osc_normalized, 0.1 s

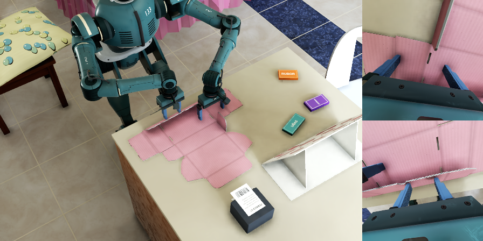R 469 -42 60, 1 0 -100, 2 -100 0, 58. L 525 126 15, 1 0 -100, 3 -100 0, 109. Base. Camera 1572 -580 1536, -55 29 -78, 52 86 -5

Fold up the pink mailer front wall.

[-0.105, -0.071, 0.016, 0.000, -0.101, 0.002, -0.05, 0.000, 0.000, 0.000, 0.000, 0.000, 0.000, -1.00, 0.000, 0.000, 0.000]
